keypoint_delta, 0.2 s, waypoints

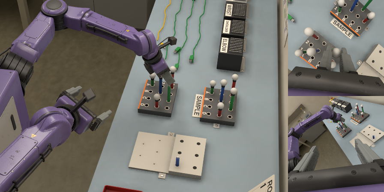R -144 852 891, 34 44 83, 78 37 -51, 94. L 88 1110 1295, 45 88 14, 30 0 -95, 23. Camera 1264, 0 68 73, 100 0 0

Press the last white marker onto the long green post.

R500500500 L502516511494500525507499481
